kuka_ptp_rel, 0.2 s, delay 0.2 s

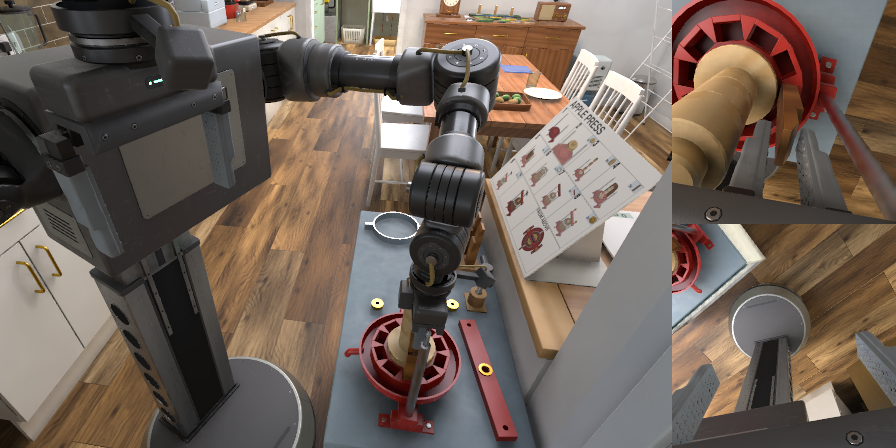R joints 143 31 -89 125 -84 53 -172, 341 -183 1316, 0 0 -100, 0 -100 0, 110. L joints 97 12 -113 96 -67 4 18, 511 95 948, 0 -1 -100, 41 -91 1, 22. Torso joints 801. Base. Camera 607 -345 1502, -42 68 -60, 85 53 1

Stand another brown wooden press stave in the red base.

R: PTP_REL {A1 -0.03, A2 -0.17, A3 -0.07, A4 -0.19, A5 -0.04, A6 -0.03, A7 -0.10}
L: PTP_REL {A1 5.79, A2 2.93, A3 -2.38, A4 3.15, A5 1.68, A6 4.23, A7 -0.18}
